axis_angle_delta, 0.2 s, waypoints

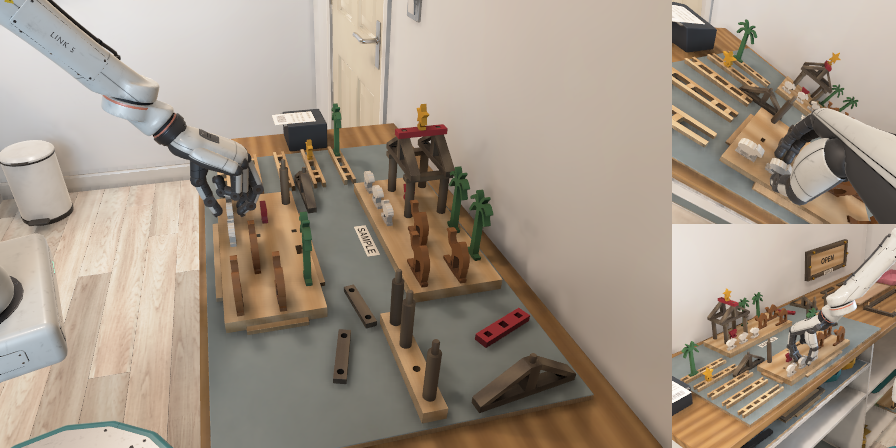R 527 120 72, 2 -1 -100, 96 -28 2, 28, tips 21 42 176, 34 91 178, 9 91 178, -14 58 88, -31 56 80. Base. Camera 280 -807 630, 40 74 -54, 88 -48 -1

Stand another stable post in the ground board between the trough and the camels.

position: 0.1 0.0 0.3; rotation: 0.75 -0.06 0.66 0.7; gripper: 2.8; thumb: 0.0 -0.1 0.0; index: 0.0 0.0 0.0; middle: 0.0 0.0 0.0; ring: 0.0 0.0 0.5; little: 0.1 0.0 0.3
